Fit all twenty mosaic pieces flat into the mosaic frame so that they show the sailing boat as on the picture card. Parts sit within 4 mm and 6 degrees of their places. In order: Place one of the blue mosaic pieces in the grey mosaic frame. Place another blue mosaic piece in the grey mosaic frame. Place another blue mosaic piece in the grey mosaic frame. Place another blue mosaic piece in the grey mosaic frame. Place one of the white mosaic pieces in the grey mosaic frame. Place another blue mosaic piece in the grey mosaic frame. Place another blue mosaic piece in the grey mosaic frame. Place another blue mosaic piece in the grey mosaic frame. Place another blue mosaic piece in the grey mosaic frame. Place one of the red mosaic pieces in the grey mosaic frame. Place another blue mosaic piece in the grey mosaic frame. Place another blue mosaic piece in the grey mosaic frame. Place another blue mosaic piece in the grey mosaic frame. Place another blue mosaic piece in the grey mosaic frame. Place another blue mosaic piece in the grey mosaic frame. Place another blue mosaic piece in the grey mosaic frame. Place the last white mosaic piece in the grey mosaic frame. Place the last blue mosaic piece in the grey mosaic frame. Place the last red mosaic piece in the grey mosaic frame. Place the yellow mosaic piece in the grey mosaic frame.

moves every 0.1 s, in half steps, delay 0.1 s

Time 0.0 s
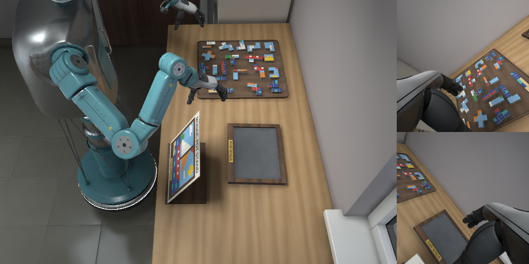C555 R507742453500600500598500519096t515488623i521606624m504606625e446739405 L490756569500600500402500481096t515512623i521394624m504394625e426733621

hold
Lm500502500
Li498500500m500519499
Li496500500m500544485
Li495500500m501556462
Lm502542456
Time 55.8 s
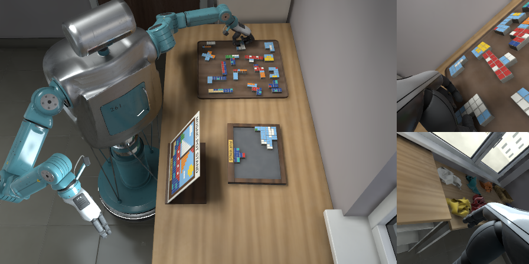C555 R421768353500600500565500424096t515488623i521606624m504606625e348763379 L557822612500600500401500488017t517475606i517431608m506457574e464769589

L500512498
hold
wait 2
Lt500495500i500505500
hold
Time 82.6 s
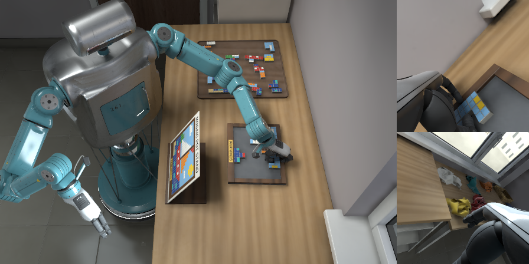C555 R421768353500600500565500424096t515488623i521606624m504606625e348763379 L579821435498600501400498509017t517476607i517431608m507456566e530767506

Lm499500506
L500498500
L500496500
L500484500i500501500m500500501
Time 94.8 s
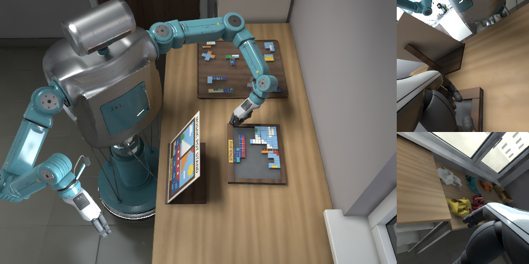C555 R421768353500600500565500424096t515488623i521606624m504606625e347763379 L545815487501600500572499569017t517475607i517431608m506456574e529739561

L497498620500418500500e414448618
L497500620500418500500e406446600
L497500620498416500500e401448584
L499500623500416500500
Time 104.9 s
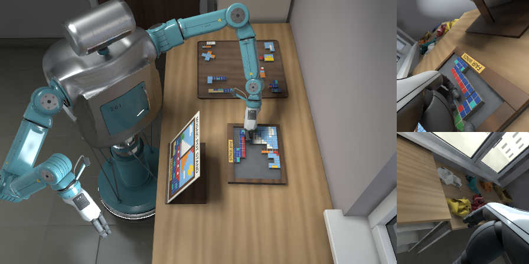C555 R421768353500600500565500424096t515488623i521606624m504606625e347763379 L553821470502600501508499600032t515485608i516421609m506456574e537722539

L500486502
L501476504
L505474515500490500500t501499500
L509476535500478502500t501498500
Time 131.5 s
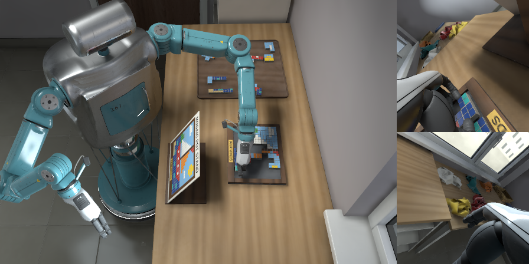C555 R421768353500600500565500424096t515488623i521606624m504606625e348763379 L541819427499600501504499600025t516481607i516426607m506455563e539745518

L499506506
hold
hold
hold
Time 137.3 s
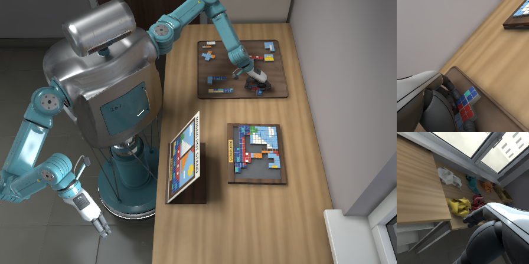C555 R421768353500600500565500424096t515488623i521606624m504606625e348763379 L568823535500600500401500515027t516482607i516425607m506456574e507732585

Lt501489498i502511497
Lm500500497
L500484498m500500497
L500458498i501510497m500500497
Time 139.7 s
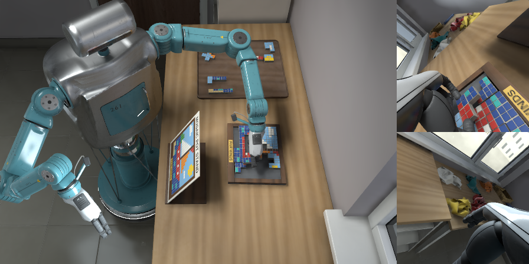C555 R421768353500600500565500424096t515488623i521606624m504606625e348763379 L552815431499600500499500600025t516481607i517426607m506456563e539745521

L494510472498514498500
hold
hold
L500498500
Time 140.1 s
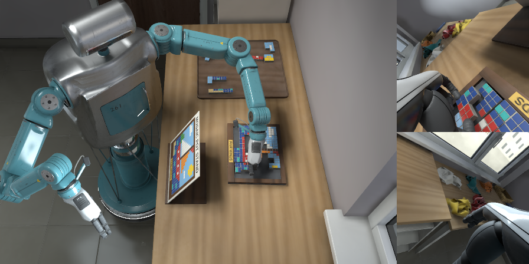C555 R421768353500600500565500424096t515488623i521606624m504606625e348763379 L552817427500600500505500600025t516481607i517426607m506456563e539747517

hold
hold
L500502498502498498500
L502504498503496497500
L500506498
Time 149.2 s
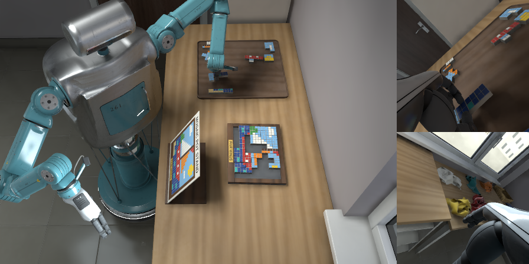C555 R421768353500600500565500424096t515488623i521606624m504606625e348763379 L521812545501600500519500402008t518470607i518437608m507457566e521720571

L525496379500422502500i501510496m500499498
L526500375500420500500
L526502375500420500500
L529502373498420500500
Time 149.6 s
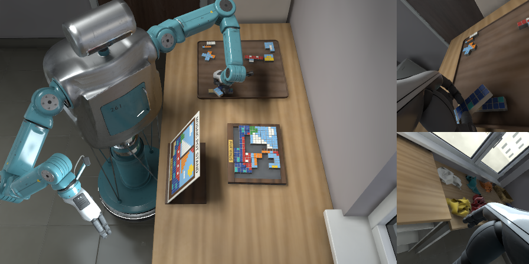C555 R421768353500600500565500424096t515488623i521606624m504606625e348763379 L527811520500600500569500428009t518470607i518437608m507456563e528745562

L529500373498422500500
L528500375500422498500
L528500377500420498500
L528502375498420498500
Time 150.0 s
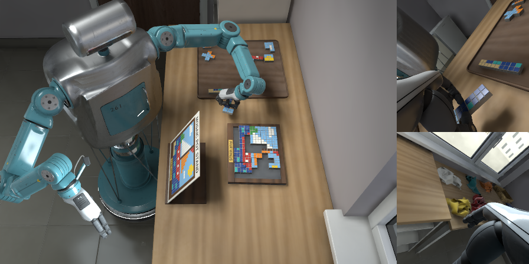C555 R421768353500600500565500424096t515488623i521606624m504606625e348763379 L533811494500600501597501477009t518470607i518437608m507456563e532759547

L528502375498420498500e506526438
L528502375498420498500e505520442
L528502375498420498500e502518445
L528502375498420498500
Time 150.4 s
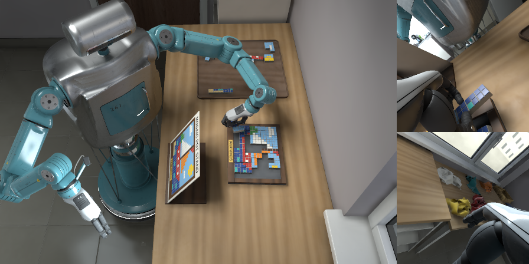C555 R421768353500600500565500424096t515488623i521606624m504606625e348763379 L538812467499600501594501535009t518470607i518437608m507456563e533765533

L530500376498420498500
L530502376499420496500
L530508376499420496500
L529514381497422495500
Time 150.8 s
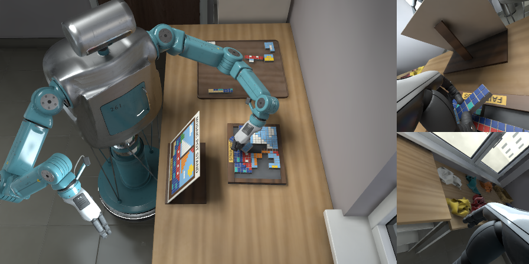C555 R421768353500600500565500424096t515488623i521606624m504606625e348763379 L544812441498600502559500581009t518470607i518437608m507456563e532768520

L526518393497424495500
L521518417499438496500
L514516446499456496500
L509512471497476495500
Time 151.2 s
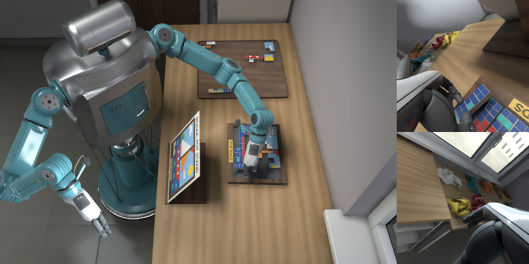C555 R421768353500600500565500424096t515488623i521606624m504606625e348763379 L549815421498600501514499599009t518470607i518437608m507456563e529770509

L506506491497490495500
L502502498
hold
hold
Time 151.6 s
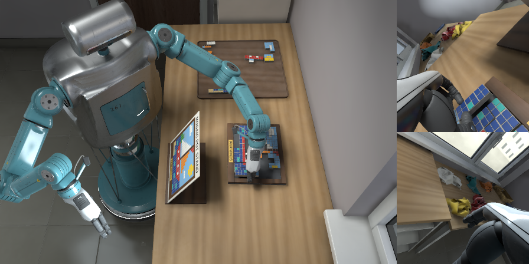C555 R421768353500600500565500424096t515488623i521606624m504606625e348763379 L550816418500600500507500600009t518470607i518437608m507456563e529771509

L502502500500500502500
L502506498499500504500
L502508498
L500506498
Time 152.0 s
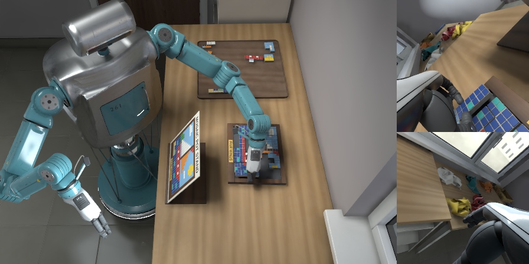C555 R421768353500600500565500424096t515488623i521606624m504606625e348763379 L550817418498600500507501600009t518470607i518437608m507456563e529771508

L500508500
L500508502
L499506504
L499504504
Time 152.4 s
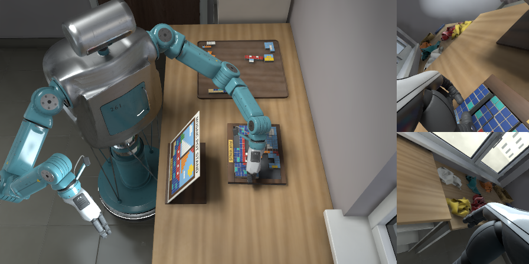C555 R421768353500600500565500424096t515488623i521606624m504606625e348763379 L550819418498600499507501600009t518470607i518437608m507456563e528772508

L499504504
L500506502
L498504500
hold
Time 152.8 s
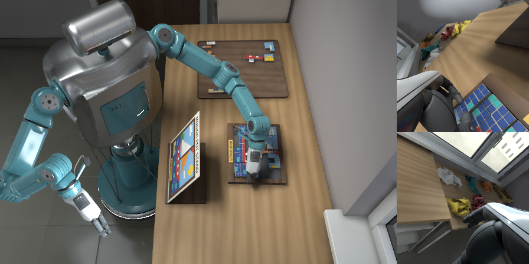C555 R421768353500600500565500424096t515488623i521606624m504606625e348763379 L550820419498600499507501600009t518470607i518437608m507456563e528772509

hold
hold
Lt500496499i501505498
L500502500t501500500i500501500
Lt500501500i500499500
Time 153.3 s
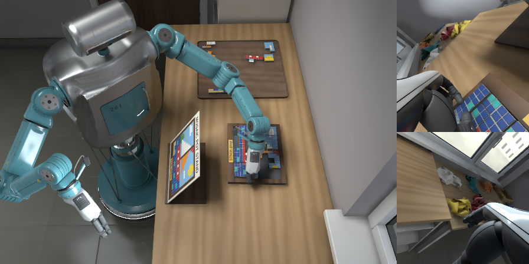C555 R421768353500600500565500424096t515488623i521606624m504606625e348763379 L549820418498600499507501600009t518470607i518437609m507456563e528772509

Lt500502500i500498500
Lt500503500i500497500
Lt499504500i499497500
Lt499508500i499492499m500501504
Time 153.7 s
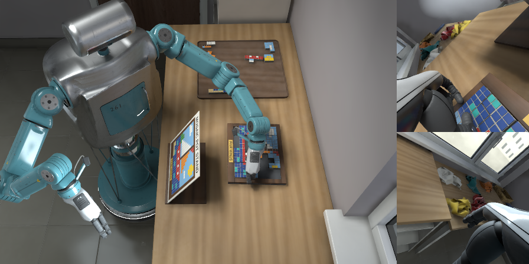C555 R421768353500600500565500424096t515488623i521606624m504606625e348763379 L549820418498600499507501600013t518472606i517434609m507456563e528772509

Lt498516502i499487499m500500506
Lt496518503i498488500m500500506
Lt497515502i499493501m500500506
Lt498511501m500501505
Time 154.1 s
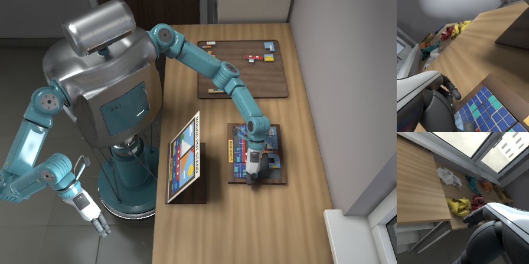C555 R421768353500600500565500424096t515488623i521606624m504606625e348763379 L549819418499600499507501600034t514488608i516421608m507456570e528772509

hold
L501508504t501505500m500500502
L501506504t501502501
L501498504t501501501
L502486502t502500501
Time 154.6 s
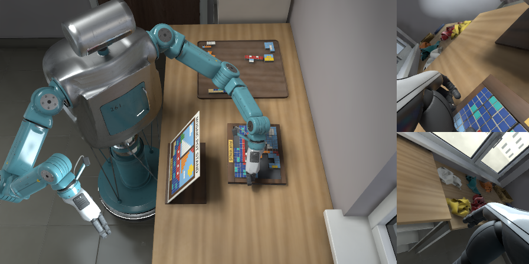C555 R421768353500600500565500424096t515488623i521606624m504606625e348763379 L549819418499600500507500600038t514492609i516421609m507457574e528772509

L502478509498494500500t502499501
L503480523498484500500t501494499
L510488554500470500500e512494566
L517492586502454500500t500495498
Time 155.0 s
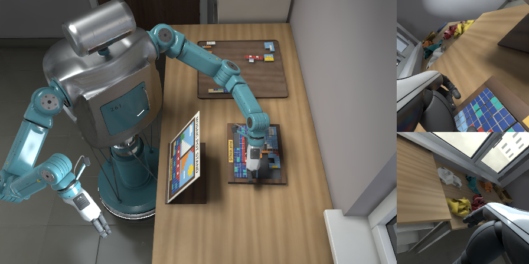C555 R421768353500600500565500424096t515488623i521606624m504606625e348763379 L550815422499600499499501600035t516489609i516421609m507457574e530771516

L522496610502444498500
L524498620500440498500
L525500625500440500500
L525500627500440500500
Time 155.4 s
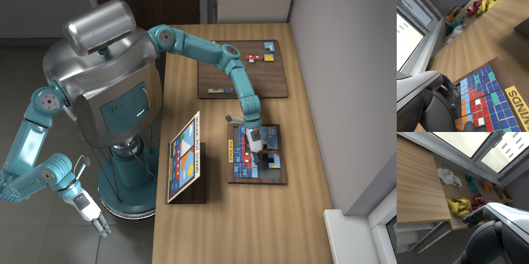C555 R421768353500600500565500424096t515488623i521606624m504606625e348763379 L555815445500600500459500591032t516485608i516421609m507457574e530767542

L527500627500440500500
L527500627500440502500
L527500627502438502500
L525500627502438500500
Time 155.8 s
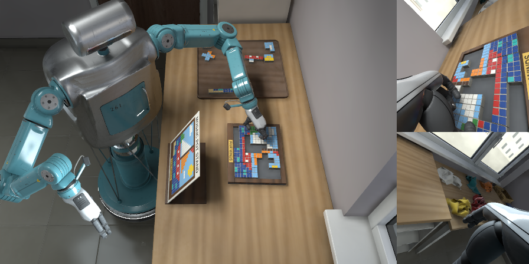C555 R421768353500600500565500424096t515488623i521606624m504606625e348763379 L560815472500600499424501566032t516485608i516421609m507457574e527752561

L525500625500440500500
L525500627500440500500
L527500627500438502500e490394510
L527500627500438502500e487416503
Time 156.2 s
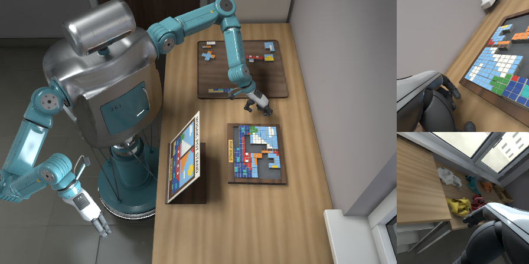C555 R421768353500600500565500424096t515488623i521606624m504606625e348763379 L565815499501600500404501527032t516485608i516421609m507457574e525726567

L527498627500438500500
L526500629502438500500
L529500627502438500500
L527500627502440500500
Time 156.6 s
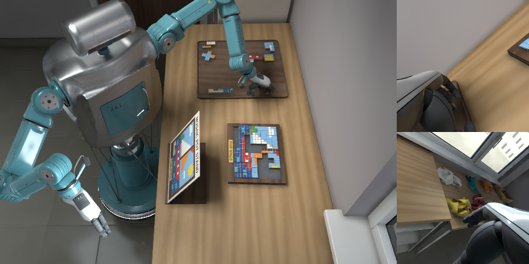C555 R421768353500600500565500424096t515488623i521606624m504606625e348763379 L571815526500600500402500482032t516485608i516421609m507457574e522714568

L527500627500440500500
L527500627500440500500
L527500627502440500500
L525500627502440500500
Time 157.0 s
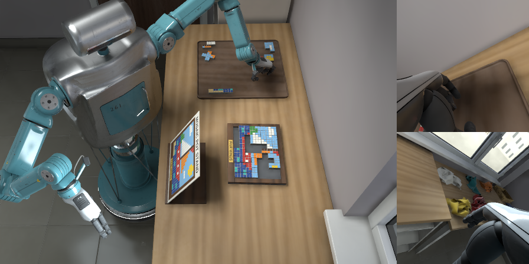C555 R421768353500600500565500424096t515488623i521606624m504606625e348763379 L577814553500600499419500442032t516485608i516421609m507457574e520710568

L525500627502440500500
L527500627502440500500
L527502627502440500500
L527506627502440498500
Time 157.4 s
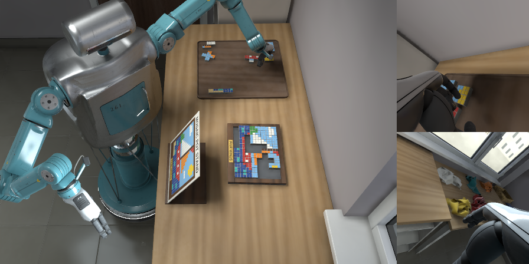C555 R421768353500600500565500424096t515488623i521606624m504606625e348763379 L582815580500600500451499413032t516485608i516421609m507457574e521715569

L524514620502442498500
L523520608500444500500
L518522584500454500500
L510520556502468500500
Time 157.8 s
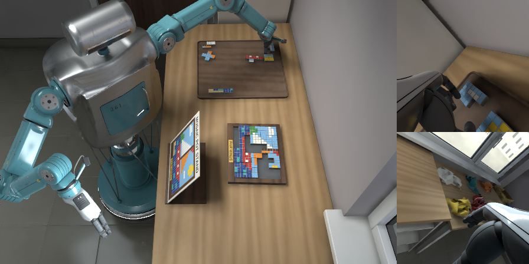C555 R421768353500600500565500424096t515488623i521606624m504606625e348763379 L587817604500600499491499400032t516485608i516421609m507457574e524732569

L504512530502482500500
L502506511502492500500
hold
hold
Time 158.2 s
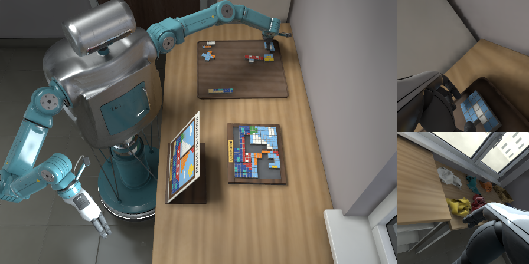C555 R421768353500600500565500424096t515488623i521606624m504606625e348763379 L588820610499600500503500400032t516485608i516421609m507457574e525740567

hold
L498504502
L498510502500500498500
L498516500
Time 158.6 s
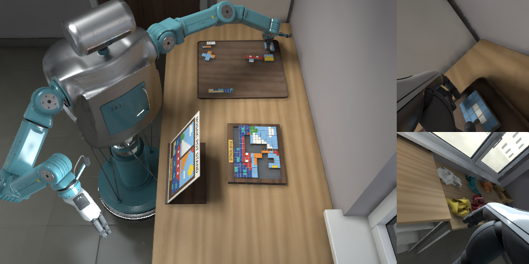C555 R421768353500600500565500424096t515488623i521606624m504606625e348763379 L588820610500600500503500400032t516485608i516421609m507457574e525740568

L498520500
hold
hold
hold
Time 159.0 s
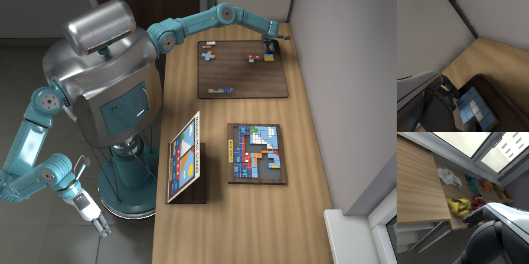C555 R421768353500600500565500424096t515488623i521606624m504606625e348763379 L587823610500600500503500400032t516485608i516421609m507457574e525742567

L500500500t500497499i500503499
Lt501495499i501505499
hold
Li500504499
Lt500498499
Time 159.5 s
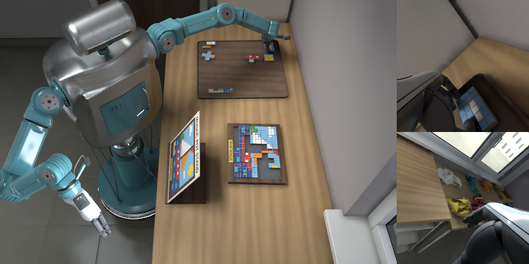C555 R421768353500600500565500424096t515488623i521606624m504606625e348763379 L587823610500600500503500400027t517482607i516424608m507457574e525742567

Lt500493498i501508497m500500498
Lt500488497i502512496m500500497
Lt500487497i502513496m500500497
L500496500i502513496m500500497
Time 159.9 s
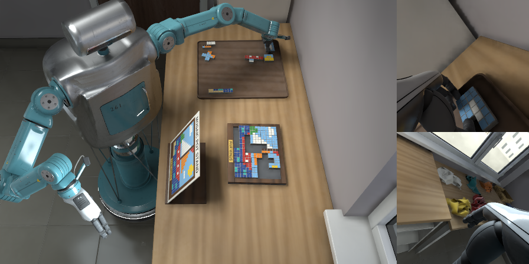C555 R421768353500600500565500424096t515488623i521606624m504606625e348763379 L587823610500600500503500400025t516481607i516426607m507456572e525742567

L500472500t501487496m500500497
L501450496500502500500m500500497
L500446484500512500500m500500497
L496460462500524500500
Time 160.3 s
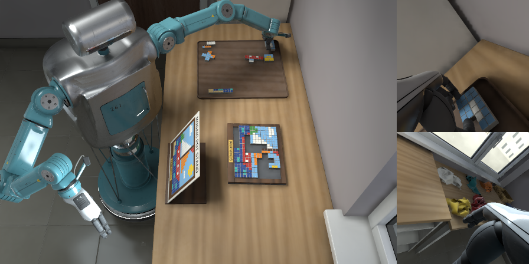C555 R421768353500600500565500424096t515488623i521606624m504606625e348763379 L588817609501600500502500400025t517481607i516426608m507456568e524732569

L492474426500540502500m500500497
L487484395500554502500
L486492374500562502500
L485498365498564500500m500499498
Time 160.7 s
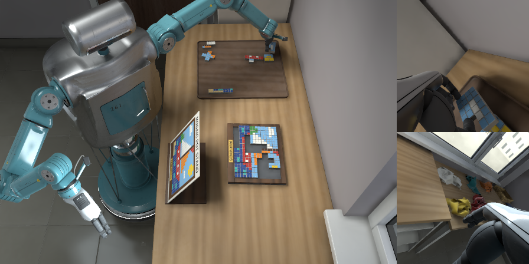C555 R421768353500600500565500424096t515488623i521606624m504606625e348763379 L586811593500600501470501405025t517480607i516426608m507456565e522715568

L486500363498566500500
L486500363498566502500
L486500362498564502500
L486500362498564500500
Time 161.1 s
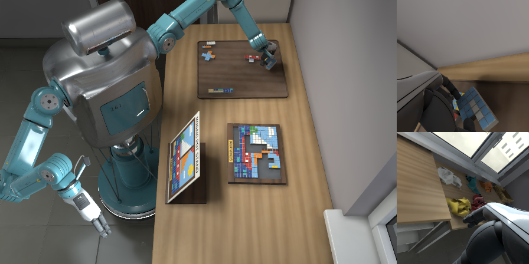C555 R421768353500600500565500424096t515488623i521606624m504606625e348763379 L583811564500600501429500429025t517480607i516426608m507455563e520710567

L486500363500564500500
L488500364500564500500
L488502364498564502500
L487502366498564502500
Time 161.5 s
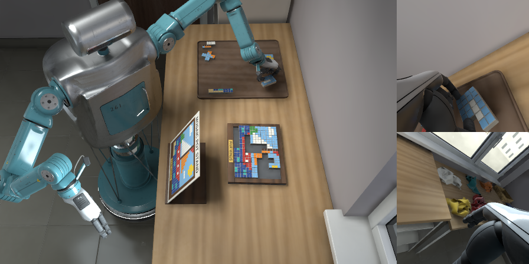C555 R421768353500600500565500424096t515488623i521606624m504606625e348763379 L580811535500600501405501469025t517480607i516426608m507455563e522714567

L485500365498564500500
L486500363498566500500
L486500363500566500500
L487500366500564500500
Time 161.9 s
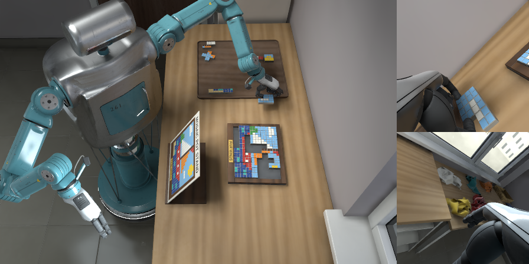C555 R421768353500600500565500424096t515488623i521606624m504606625e348763379 L577811506500600501401500516025t517480607i516426608m507455563e526728567

L487502368498562502500
L489502366498564500500
L488500364498566500500
L486500362500566500500
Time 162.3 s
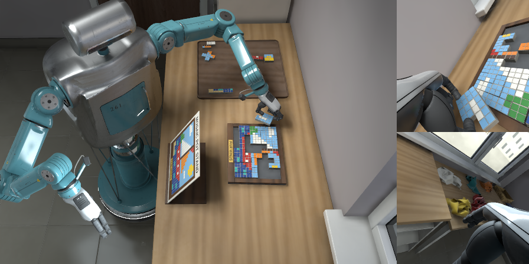C555 R421768353500600500565500424096t515488623i521606624m504606625e348763379 L574812478500600500419500559025t517480607i516426608m507455563e527758557

L484500363500566498500
L484500363498566498500
L486504363498564500500
L487508368500564500500
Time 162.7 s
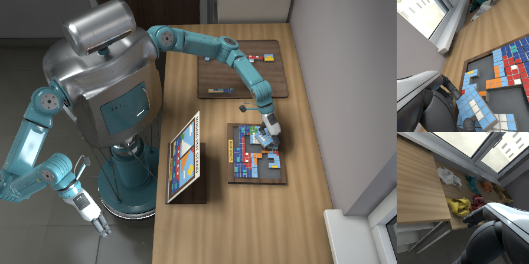C555 R421768353500600500565500424096t515488623i521606624m504606625e348763379 L571812449500600500455500589025t517480607i516426608m507455563e531769531

L489514378500562498500
L489518395498558498500
L492518426498542498500
L496514456498526500500
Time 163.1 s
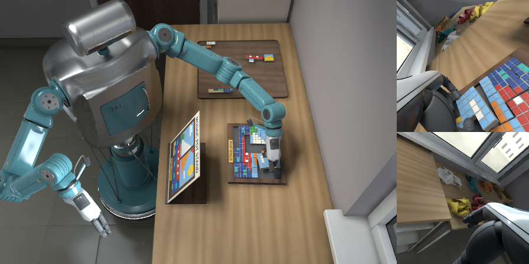C555 R421768353500600500565500424096t515488623i521606624m504606625e348763379 L568815424499600500497500600025t517480607i516426608m507455563e530767505

L500508482500512500500
hold
L502500502500500498500
L500500502
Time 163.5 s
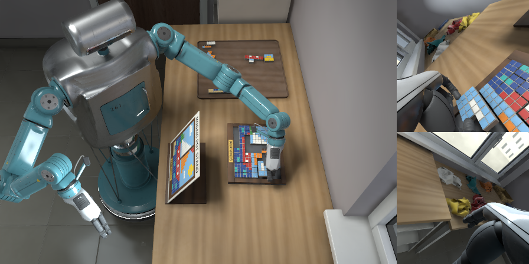C555 R421768353500600500565500424096t515488623i521606624m504606625e348763379 L568816420500600500505500600025t517480607i516426608m507455563e529766500

hold
hold
L502502500499500504500
L502506500500502508500
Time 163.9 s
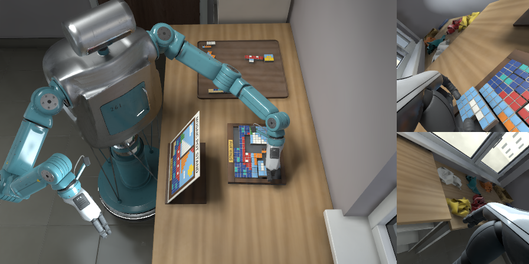C555 R421768353500600500565500424096t515488623i521606624m504606625e348763379 L568817421500600500505500600025t517480607i516426608m507455563e529766500

L502506500
L502506500499500504500
L500508500
L500510500
